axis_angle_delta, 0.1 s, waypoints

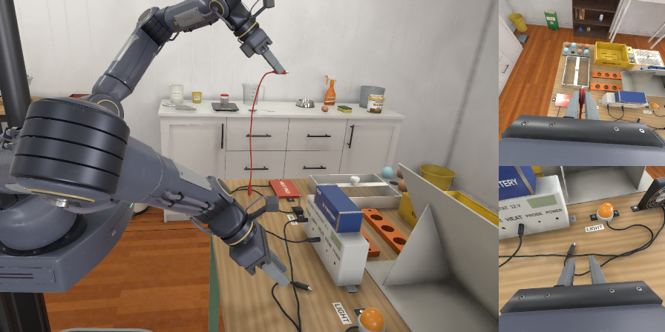R 540 -185 62, 67 2 -74, 3 -100 0, 26. L 549 235 422, 69 10 -72, 14 -99 0, 11. Base. Camera 429 -759 524, 5 93 -37, 100 -3 6

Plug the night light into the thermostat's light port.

right position: 1.0 0.5 -0.4; rotation: -0.01 -0.03 -1.00 3.4
left position: 0.1 0.0 -0.1; rotation: -0.07 0.99 -0.10 0.3; gripper: 0.0
base: 0.0 0.0 0.0
